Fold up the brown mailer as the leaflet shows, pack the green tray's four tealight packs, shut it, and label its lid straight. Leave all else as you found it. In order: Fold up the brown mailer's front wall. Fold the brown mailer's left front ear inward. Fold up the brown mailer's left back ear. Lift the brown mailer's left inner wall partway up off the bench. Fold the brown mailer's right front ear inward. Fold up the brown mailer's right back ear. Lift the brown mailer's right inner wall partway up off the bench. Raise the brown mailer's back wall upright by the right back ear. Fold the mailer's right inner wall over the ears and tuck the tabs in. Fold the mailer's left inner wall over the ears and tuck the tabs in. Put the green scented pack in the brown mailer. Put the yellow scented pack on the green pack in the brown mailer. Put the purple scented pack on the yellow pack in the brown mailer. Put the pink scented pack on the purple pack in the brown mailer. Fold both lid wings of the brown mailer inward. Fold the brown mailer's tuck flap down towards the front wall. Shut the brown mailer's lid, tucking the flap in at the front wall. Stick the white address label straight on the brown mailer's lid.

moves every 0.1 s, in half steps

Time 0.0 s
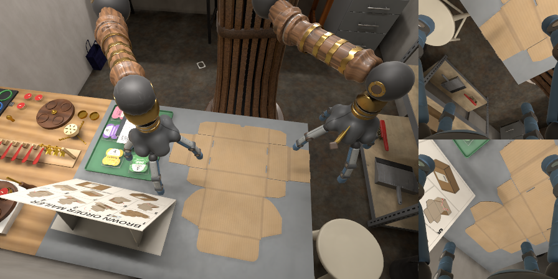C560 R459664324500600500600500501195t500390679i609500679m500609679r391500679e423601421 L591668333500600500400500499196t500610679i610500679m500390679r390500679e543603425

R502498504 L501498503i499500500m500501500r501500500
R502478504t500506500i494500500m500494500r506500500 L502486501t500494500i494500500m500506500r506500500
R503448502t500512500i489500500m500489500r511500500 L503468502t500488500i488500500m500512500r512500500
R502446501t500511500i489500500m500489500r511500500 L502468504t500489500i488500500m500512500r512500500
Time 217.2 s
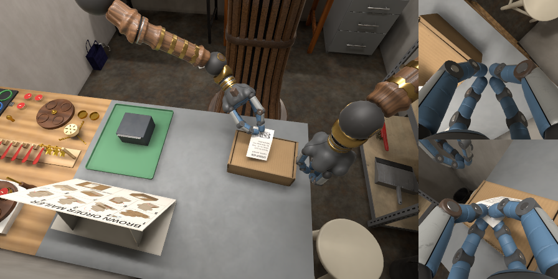C560 R537679356553541426451586512006t500486677i514499674m502511679r494499678e417589415 L577679316499600500597501474012t500515679i515500678m500484679r484500679e647551369

Rt499505497i498502499m498487492r511501493
R499498502501500498500t499503498i500502500m498489493r509501494
hold
R500500500498500499500m498489494 L495498504
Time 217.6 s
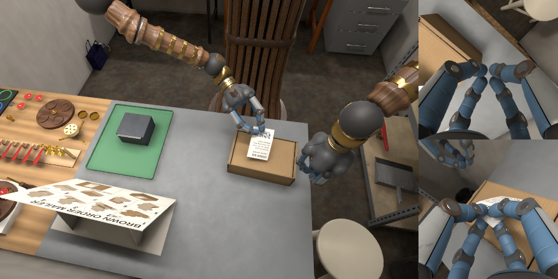C560 R537679356554540426452587512006t500486677i515500674m502511679r493499678e416589416 L577679316499600500597501474012t500515679i515500678m500484679r484500679e647551369

R498510496489504491500 L471502511
R494522494482508483500 L442508518
R493528496480508482500t499504498i499502499m498488493r510501494 L427510523
R494526499485506487500t499505497i497502498m498486492r512501493 L425508522e441516483
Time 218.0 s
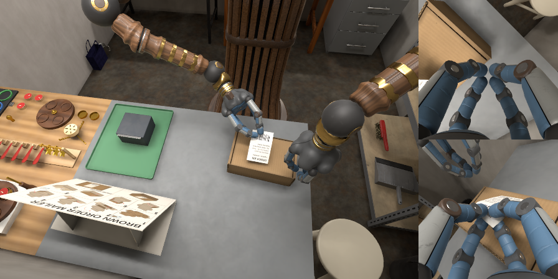C560 R537683354554527420461592504006t500486677i515500674m502511679r493499678e413606424 L566681319499600500597501474012t500516679i515500678m500484679r484500679e641553367

R497526501493504492500t499504498i499502499m498488493r510501494 L430510522
R501524503t499504498i499502500m498489494r509501495 L432510523
R503522502503500499500 L433510522e441518487
R502520501505500498500t499504498 L436508519
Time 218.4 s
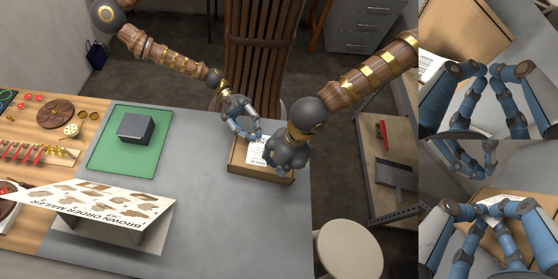C560 R536688354554523419464593503006t500485677i515500674m502511679r493499678e414614428 L551684324500600500597500474012t500515679i515500678m500484679r484500679e629555364

R499512502 L460502514
R499506502m498489493r510501494 L489500507
Rt499506497i497502498m498488492r512501493
Rt499507497i495502498m497486492r513501492 L502500501500500500500
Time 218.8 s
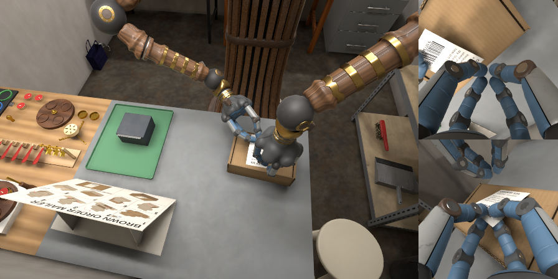C560 R536690354554525419464593505005t500485677i515499675m502510679r493499678e414613427 L545684325500600500597500474012t500515679i515500678m500484679r484500679e625556363

Rt499507496i495503497m497486491r514501491
Rt499507496 L497502505
Rt499507496 L483522527
L466544548
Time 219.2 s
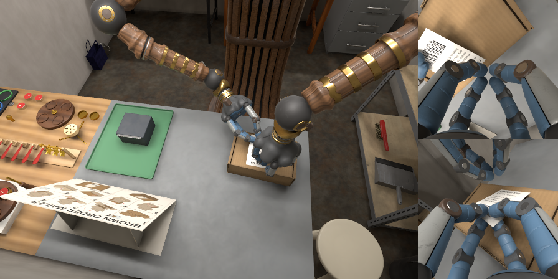C560 R536690354554526420464593505005t500486677i515499674m502510679r493499678e414613427 L544686327500600500597500475012t500515679i515500678m500484679r484500679e623558363

L474554543
L492548523
L501536510e502546497
L502522504e510538499
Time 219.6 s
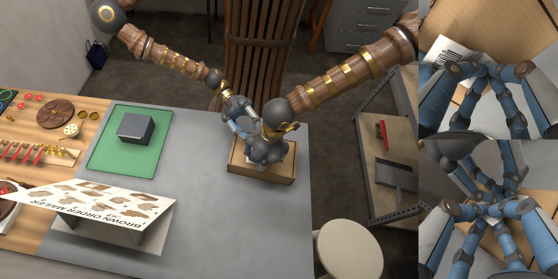C560 R536690354553526419464593506005t500486677i514500674m502510679r493499678e415613427 L540696333500600500597500474010t500515678i515500678m500485678r485500678e620565362

L503520502t500501501i501500501m500499501e505534498
L503520502t500502501e498522499
Lr499500501e498520499
Lm500498502
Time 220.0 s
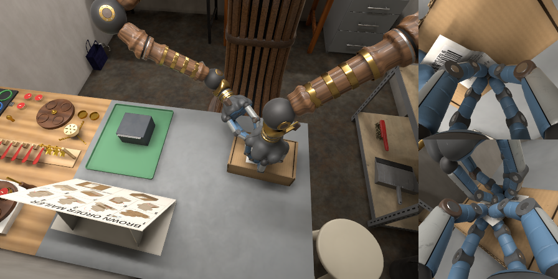C560 R536690354553526419464593506005t500486677i514500674m502510679r493499678e415613427 L540696333500600500597500475010t500515678i515500678m500485678r485500678e621567362

Lt500503502i502500502
Lr499499501
Lm500497502
Rt499507496i496501498m496486491
Rt500505497i497501499m497489494r511501494
Rt500502499i499500499m499496498r504500498 Lt500504502i503500502m500496502
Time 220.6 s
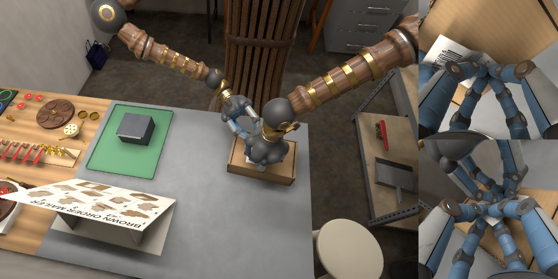C560 R536690354553526419464593506005t500486677i514500674m502510679r493499678e415613426 L540696333500600500597500475010t500515678i515500678m500486678r485500679e622567362

Rt500499500i501500500m500501500r499500500 Lr498499501
Rt500499500m500501500r499500500
Rt500498500i502501500m500502500r498500500
Rt500498500i503501500m500503499r497500500 Lt500504503m500495503
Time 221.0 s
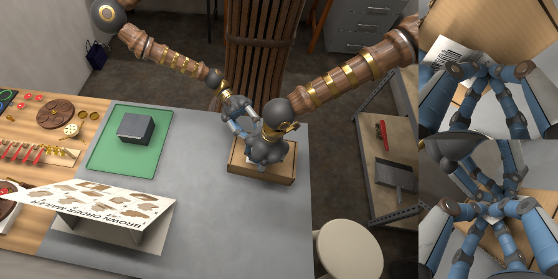C560 R536690354553525419464593506008t500484677i516499674m503511679r492499678e414613427 L540696333500600500597500475010t500515678i515500678m500486678r485500678e622567362

Rt500496500i505501500m500505499r495500500 Lt500505503i504500503r498498502
Rt500496499m500506499
Ri504501500m499507500 Lm500495503
Rt500499500i501500500r499500500 Lt500506503m499494503
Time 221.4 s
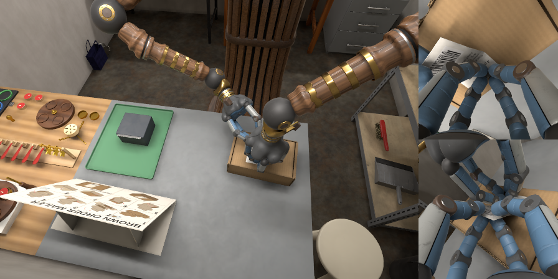C560 R537689354553526419464593506014t500479677i521500674m503512678r488499678e415613426 L540696333500600499597500475010t500514679i515500679m501485679r485500679e622567362

Rt500502500i498500500m498507500 Lr497499502
Ri496500500m498508501 Li505500502
Ri495500500m498509502 Lt500506503
Lt500507503m499493503r496499501
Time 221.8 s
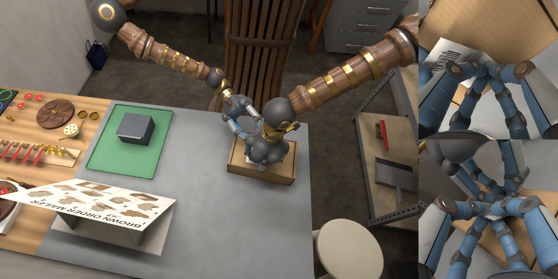C560 R537689354553526420463593506012t500481677i519500675m503512677r488499678e415612426 L540696333500600499597500475010t500514679i515500679m501485679r485500679e622567362

Ri496500499m498510503
R497510505m498511503
R498510515m498512503 Lr496499502
R501508526i497500499m498513504 Lt500508503
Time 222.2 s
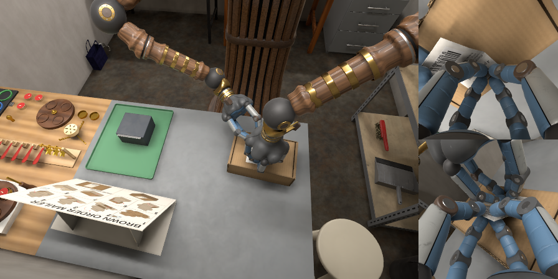C560 R537689354553526419463593505012t500481677i517500675m503513677r488499678e414613426 L540696333500600499597500475010t500515678i515500679m500485678r485500678e622567362

R505508532 Lt500508504i505500502m498492504
R506508538t500501500m497511503
R505510540i498501499m495508502
R508508543m493505500
